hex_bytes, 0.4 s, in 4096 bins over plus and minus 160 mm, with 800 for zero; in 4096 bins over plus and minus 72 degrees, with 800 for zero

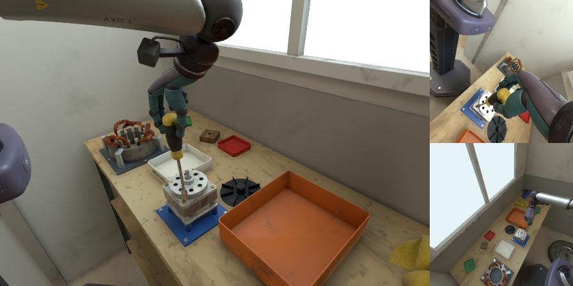R -99 223 438, 0 100 0, -78 0 63, 26, tips 15 25 125, 24 67 126, 6 65 125, -10 41 61, -22 40 56. Base. Camera 1360, -3 51 86, 100 5 0

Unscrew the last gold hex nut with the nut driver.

7F88017C27FE8018AAE2F800800800800800800800800800800800800800800800800800800
